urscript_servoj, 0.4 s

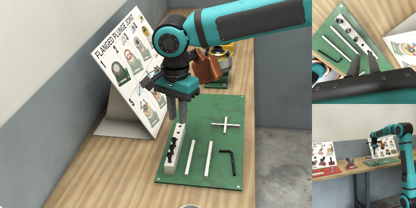R joints 10 8 97 -1 75 114, 726 -116 900, 0 -1 -100, 84 -55 1, 22. Camera 654 687 1427, 13 -85 -51, -99 -11 -8
servoj([0.1692, 0.1424, 1.6852, -0.0090, 1.3081, 1.9833])
rq_move(203)

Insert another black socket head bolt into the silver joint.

servoj([0.1070, 0.1586, 1.7233, 0.0039, 1.2549, 1.9896])
